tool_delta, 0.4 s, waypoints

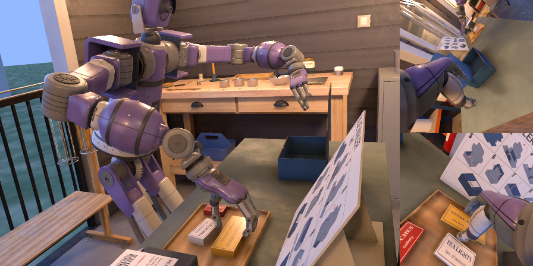R 29 432 710, 0 100 0, 91 0 -41, 57, tips 15 11 125, 21 83 125, 4 83 125, -12 84 122. L 353 316 1271, 29 92 -27, 38 15 91, 37, tips 15 -11 124, 15 -83 126, 7 -43 74, -10 -41 66. Base. Camera 468, -3 28 96, 99 11 0

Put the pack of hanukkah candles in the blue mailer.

R500499516500500500502t500499500i500501500m500501500r500500500 L501500501500500500501t500500500i500500500m500500500r500500500 B500500500
